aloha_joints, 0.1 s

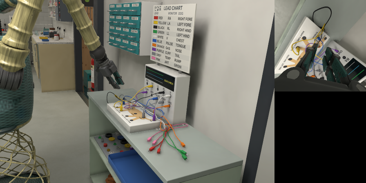R joints 163 7 9 134 74 12 -2, 649 -193 939, 55 -1 -84, 80 31 52, 27. Torso joints 494. Base. Camera 55 -1498 1328, 47 84 -29, 88 -48 4
[2.840, 0.127, 0.149, 2.330, 1.297, 0.218, -0.037, 0.24, 0.494, 0.000, 0.000, 0.000]

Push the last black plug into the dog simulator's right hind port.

[2.803, 0.202, 0.260, 2.335, 1.275, 0.378, 0.204, 0.25, 0.494, 0.000, 0.000, 0.000]
